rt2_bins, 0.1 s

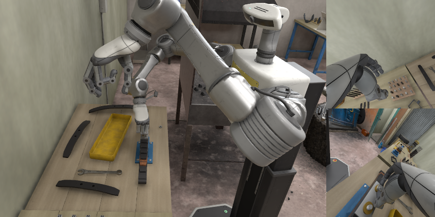R 471 -204 148, -1 -1 -100, 2 100 -1, 10, tips 17 32 122, 18 69 124, 7 48 80, -11 44 71. L 620 233 624, 0 0 -100, -100 0 0, 49, tips 13 -18 134, 25 -83 135, 6 -83 135, -11 -44 71. Base. Camera 624 850 939, -19 -83 -52, -98 19 5

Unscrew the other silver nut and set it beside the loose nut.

0 129 128 128 128 127 103 244 128 129 128 128 127 128 128 128 128 128 128 128 128 128 128 128 128 128 134 128 128 128 128 128 128 128 128 128 128 128 128 128 128 128
